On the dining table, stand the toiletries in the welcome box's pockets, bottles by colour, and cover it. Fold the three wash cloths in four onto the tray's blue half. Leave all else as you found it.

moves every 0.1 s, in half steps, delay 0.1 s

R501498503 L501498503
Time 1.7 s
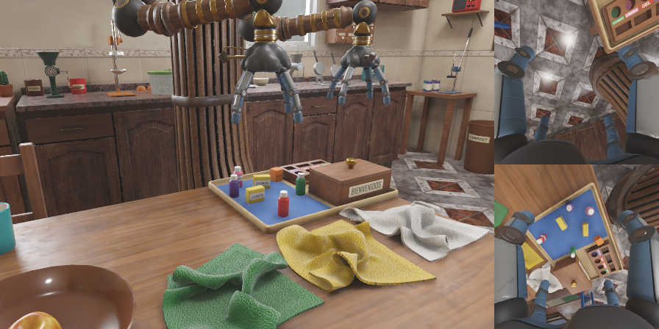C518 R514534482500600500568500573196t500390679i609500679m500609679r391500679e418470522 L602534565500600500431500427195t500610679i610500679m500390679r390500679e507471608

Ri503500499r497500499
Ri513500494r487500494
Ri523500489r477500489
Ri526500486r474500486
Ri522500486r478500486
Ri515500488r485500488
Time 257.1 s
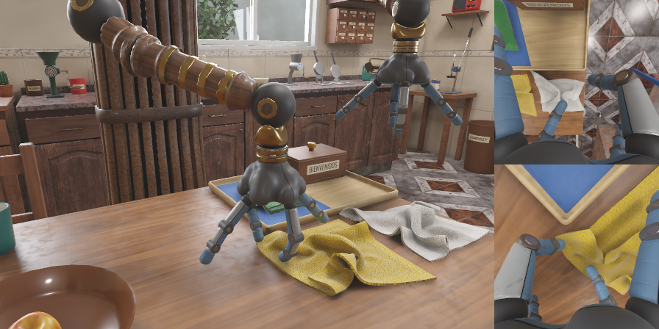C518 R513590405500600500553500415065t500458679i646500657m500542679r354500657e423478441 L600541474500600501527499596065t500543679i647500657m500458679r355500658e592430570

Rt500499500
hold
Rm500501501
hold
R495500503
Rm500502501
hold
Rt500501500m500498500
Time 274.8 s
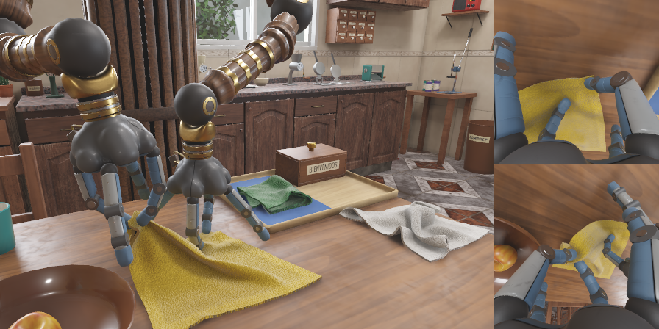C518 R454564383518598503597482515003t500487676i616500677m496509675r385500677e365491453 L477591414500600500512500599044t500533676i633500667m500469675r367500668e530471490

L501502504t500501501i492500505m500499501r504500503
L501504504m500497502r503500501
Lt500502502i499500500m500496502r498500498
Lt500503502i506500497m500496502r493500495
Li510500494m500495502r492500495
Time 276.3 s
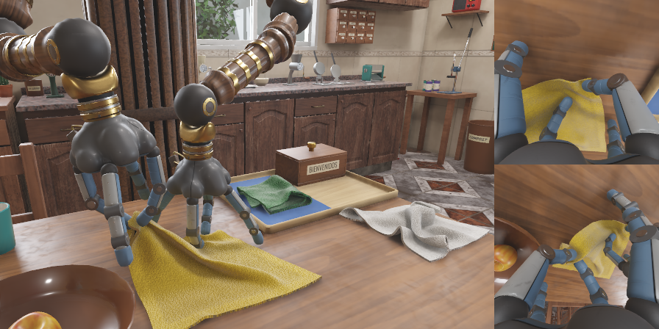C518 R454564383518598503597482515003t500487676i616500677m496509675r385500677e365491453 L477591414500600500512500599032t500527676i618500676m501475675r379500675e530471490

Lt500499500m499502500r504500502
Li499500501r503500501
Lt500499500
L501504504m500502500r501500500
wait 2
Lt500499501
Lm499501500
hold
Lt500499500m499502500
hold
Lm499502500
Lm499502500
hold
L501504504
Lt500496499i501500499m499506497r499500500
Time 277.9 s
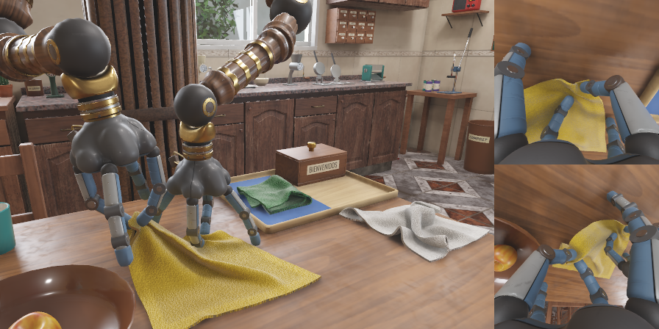C518 R454564383518598503597482515003t500487676i616500677m497509675r385500677e365490453 L477591414500600500512500599023t500523675i616500677m501480675r384500677e530471490

Lt500495498m499508496
Lt500495498m499508496
Lt500497499i499500500r501500500
L501504502
Lt500498500m500503499
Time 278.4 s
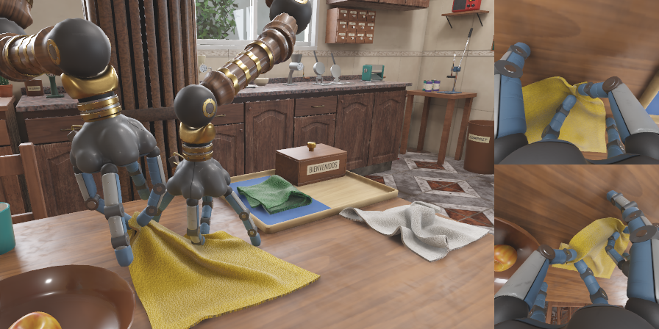C518 R454564383518598503597482515003t500487676i616500677m497509675r385500677e365491453 L477591414500600500512500599011t500517673i616500676m501486671r384500677e529471490

L501502504
hold
Lt500498500m499504499
hold
L501504504
Lt500498500m499505499
hold
Lm499505498
Lt500497499m499505497
L501504502
Lm499505498
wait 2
R498496501 L501500504t500497499m499505498
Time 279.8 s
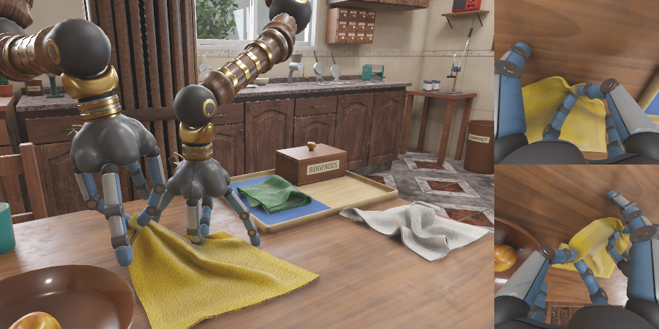C518 R454564383518598503597482515003t500487676i616500677m497509675r385500677e365490453 L477591414500600500512500599006t500514674i615500676m501488673r384500677e529471490

R496494499 L501494504500502500500
R492494498500502500500 L501488502498504501500m499506497
R488492499500504500500 L499482502496504501500t500496499
R485490500500506500500 L499476502496504501500m499506497
R482490499500506500500 L498470499496506501500t500496498m499506497
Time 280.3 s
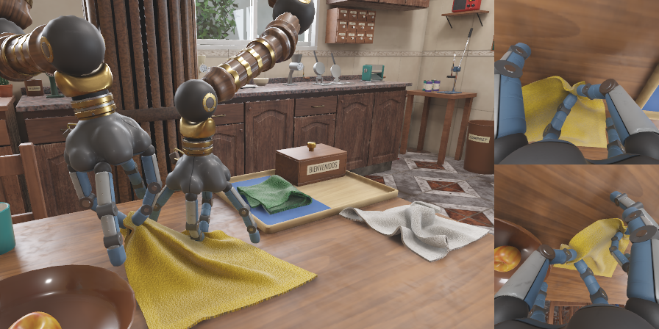C518 R451563382518598503598482513003t500487676i616500677m497509675r385500677e364491454 L477587414499600498515503599004t500513675i615500677m501489673r384500677e533471492

R480490499500506500500e489498501 L499468498496508501500t500496498m499507497
R479490501500506500500e489498501 L497468497496506501500
R479490501499506502500 L497468497496506501500
R479490503499506502500 L497466497494508500500t500495497m499507496
R479488503500506500500 L494464498495508503500e519486497
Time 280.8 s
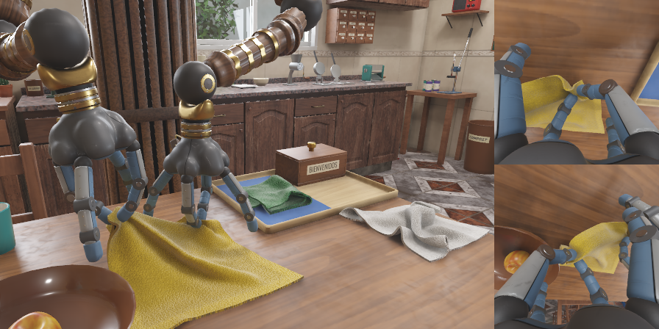C518 R445561381518598501598482507003t500487676i616500677m497509675r385500677e362492457 L476579413499600493522508597004t500513675i615500677m501490674r384500677e538469493

R476488504500506500500 L492460500495508503500
R474486505500506500500 L490456499496508501500
R473486507 L483456502498508501500
R471486507499504502500 L480454505498508501500
R469486506499506502500 L478452506496508501500
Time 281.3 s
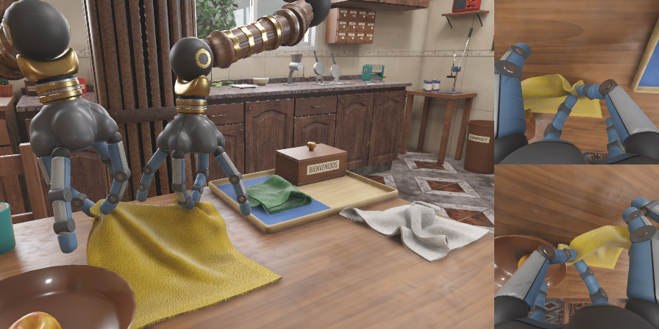C518 R439558381518598500598482503003t500487676i616500677m497509675r385500677e360493462 L472568412496599490528511595004t500513675i615500677m500490674r384500677e542466493

R468486510502506501500 L478454506496508501500e512486493
R470486513502504501500 L477458508496508501500e511484490
R472488513500504500500 L477464510495508503500
R471488515500506500500 L476470512497508503500
R473492518499506502500 L479476515498508501500
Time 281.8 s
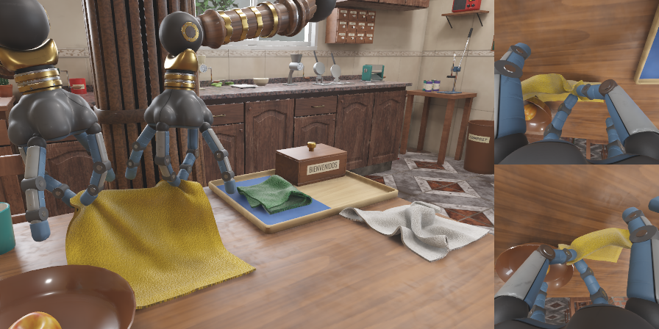C518 R430554384519598499598481497003t500487676i616500677m497509675r385500677e357494468 L466557414494599485535516592003t500513675i615500677m500490674r384500677e545463492

R476494519499504502500 L481484516496508501500t500495498
R480498522502506501500e471494507 L483496518
R479504523502508501500e455486498 L482504520
R479510525500508500500e447482496 L482510522m500508496
R481514526500508500500e447480496 L481514524t500495497
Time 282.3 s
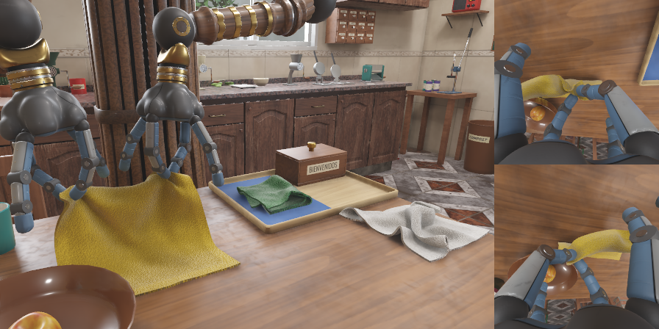C518 R424555389518598498598482491003t500487676i616500677m497509675r385500677e350493473 L460555418493598484539518590003t500512675i615500677m500490674r384500677e545463493

R480518528502508501500e450480495 L480518528
R480520528502508501500e450478495 L480520530t500494497
R482522528501508498500e450476495 L482524530m500508495
R482524530501508498500e452476495 L482526528
R482526530500508500500e455474492 L482526530m500509495
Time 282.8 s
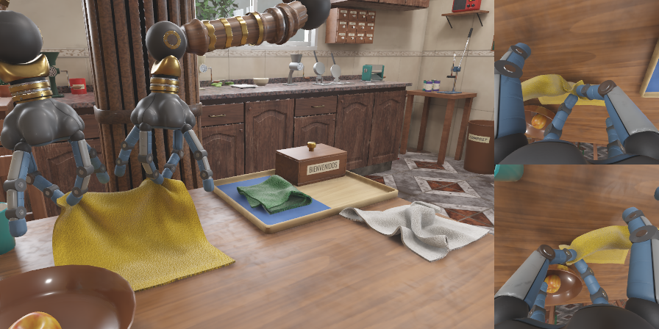C518 R419561396518598497597482483003t500487676i616500677m498509675r385500677e335487473 L455561425493598484539518590003t500512676i615500677m500490674r384500677e543467495

R482526528500508500500e459474489 L482526530
R482526528502508501500e461474490 L482526530
R482524528502508501500e462474488 L482524528
R484522529e463470484 L484522529
R485522527501502498500e464468478 L485524527
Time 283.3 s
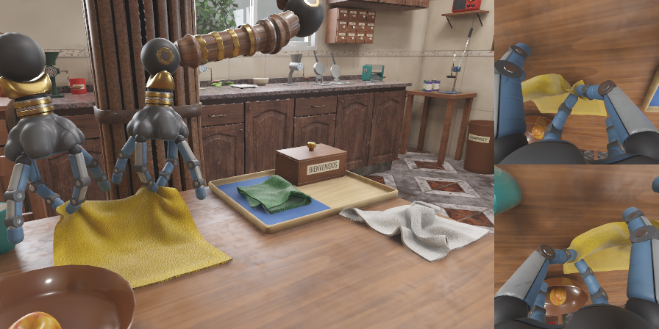C518 R413568403517598495595483475003t500487676i616500677m498509675r385500677e323480471 L449569433493598484539518590003t500513676i615500677m500490674r384500677e539472498

R485524527e467468475 L485524527
R485524527e472470474 L484524529
R485524527e474470472 L485524527
R485524527e477472471 L486526527
R486524529e481472470 L486526529
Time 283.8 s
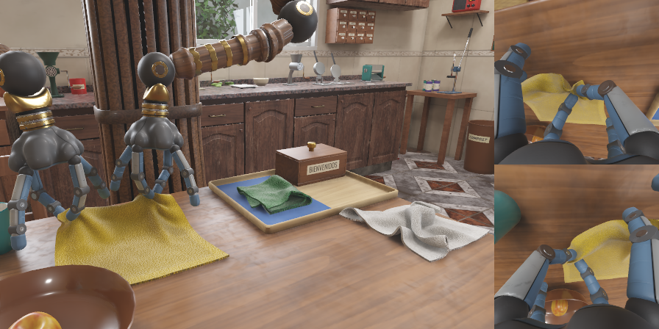C518 R409575410517598495595482475003t500487676i616500677m498509675r385500677e314471465 L445576440493598484539518590003t500513676i615500677m500490674r384500677e536476502

R486526529e485474471 L488526528
R486528527e489474470 L488526528
R486526527e492476469 L486526527
R489522524e495478465 L489524524
R490520520e499480467 L492520521
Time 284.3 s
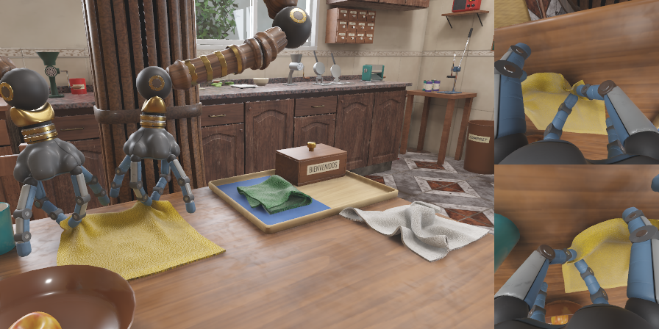C518 R405583417517598495595482475003t500487676i616500677m498509675r385500677e310464457 L441584447493598484539518590003t500513676i615500677m500490674r384500677e533479505

R493514517e501488480 L495514517
R495508511 L497510512
L498504506
R501500504
hold
hold
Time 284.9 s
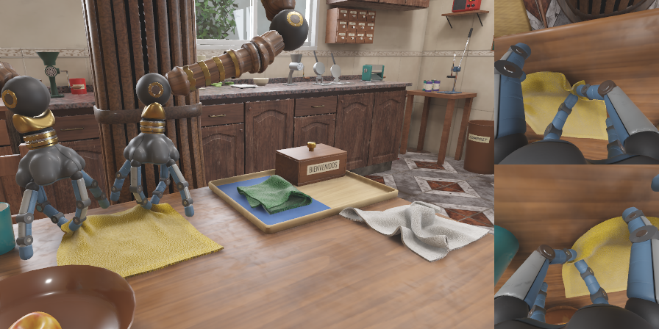C518 R404586420518598496595482475003t500487676i616500677m498509675r385500677e309461454 L440587449493598484539518590003t500513676i615500677m500490674r384500677e531481507

hold
hold
hold
R501498502
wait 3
R501500502 L499500504500508500500
R501502502499502502500 L499502504500514500500
R501504502499504502500 L499504502501520498500
R500506500500506500500 L499506504502524499500
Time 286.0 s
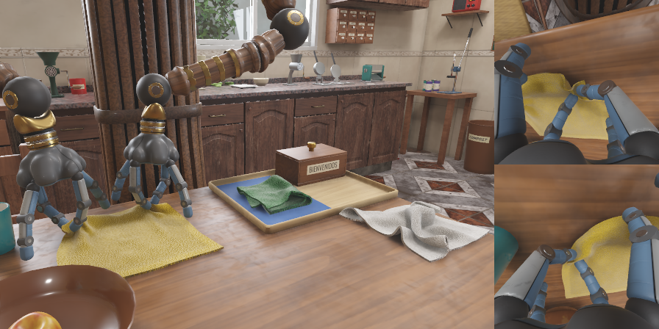C518 R404587420517598496595482474003t500487676i616500677m498509675r385500677e310462454 L440587449492598484544518588003t500513676i615500677m500490674r384500677e531480505

R500506500500506500500 L499506504502524501500
R501506502499504502500 L499504502500522500500i501500500
R501504504499504502500t500503498i508500496m502496497r492500497 L499502504t500497498i508500497m501504497r492500496
R499502504t500498501i520500489m502504501r481500490 L501502504t500503501i519500490m501496502r483500491
R497500505500502500500t500489503i521500488m502514504r476500486 L504500507502498499500t500511503i523500486m501486504r475500484
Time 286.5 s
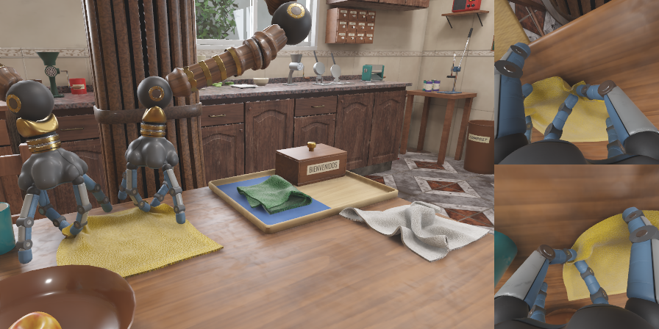C518 R404589419516599495594483470003t500487676i617500676m498509675r383500676e311464455 L439589450490599487560516578003t500513676i618500676m499490674r383500676e532477500

R495500509499504502500t500492503i516500489m502511504r478500485 L504498507t500509503i519500487m501489504r483500489
R495500511t500489502i514500489m501516504r486500489e499498498 L504498509500496500500t500511502i514500489m500486503r486500490
R495498511500502500500t500496501m500506502e497492487 L504498509t500505501i508500493m500495501r492500494
R495496509500502500500t500490501m500508501r497500497e496494491 L504498509500496500500t500510501i505500496m500493501r495500495e504498499
R497498510500502500500t500494501m500502500 L504498509t500507501m500497500
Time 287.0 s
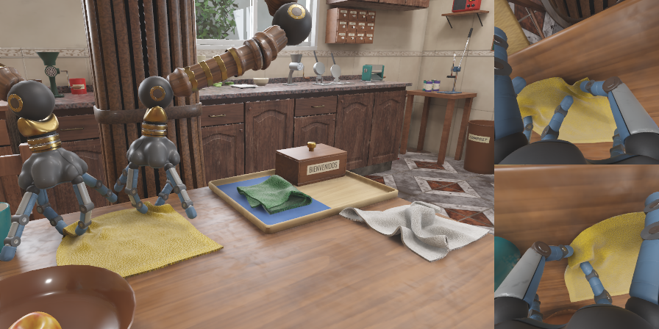C518 R403589421515599494593484467029t500476678i643500660m500525679r356500659e310463455 L440589451491599488558515580029t500524678i644500659m500475679r356500659e533477502

R497498512502502501500t500490500m500506499 L504498509500498500500t500510501m500494500r497500497
R495498511501504502500t500494501m500502500 L506498510500496500500m500497500r497500497
R495498511t500490501m500506500e499496498 L506498510t500509500m500494500r497500497
R495498511500502500500m500504500e497490489 L504500509500498500500m500496500r497500497
R495498509500502500500t500491500m500506500e496492493 L504500509500496500500t500508500m500495500r497500497
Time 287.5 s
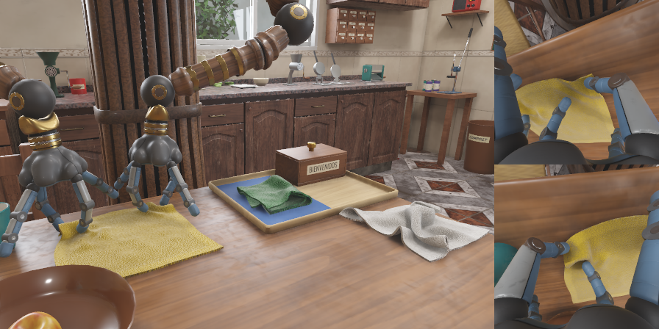C518 R402588423514599495592485465044t500467679i645500658m500530679r354500658e309463456 L441588453491599488556515582045t500534679i646500657m500470679r359500662e534477502

R495498509500502500500m500504500e498498499 L504498509t500507501m500495500r497500497
R495498511500502500500t500493500m500505500e497496495 L504498509500496500500t500507501m500495500
R495498511499504502500t500494500m500505500e499492487 L506498510t500507501m500494500r494500494
R497498510t500494500m500505500 L506498510501498498500
R497498510500502500500t500494500m500505500 L506500508501496498500t500506500m500495500
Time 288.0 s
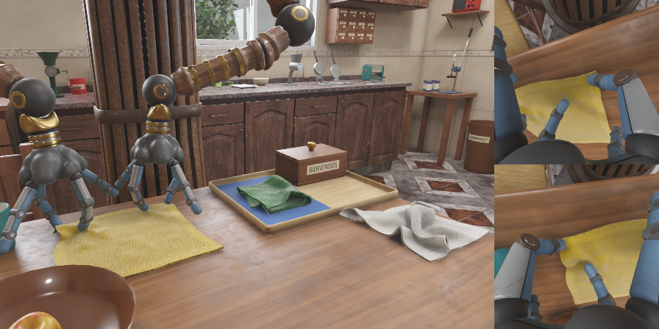C518 R400588426513599494592486462061t500457678i645500658m500537679r354500658e308461454 L442588455492599488553515583061t500543679i646500657m500462679r361500664e535478504

R495498509500502500500t500499501m500504500e495506517 L504500509t500503500
R495498509500502500500t500503501e495510526 L504498509500498500500
Rt500505500e500508516 Lt500500501
Lt500499501
Lt500498501
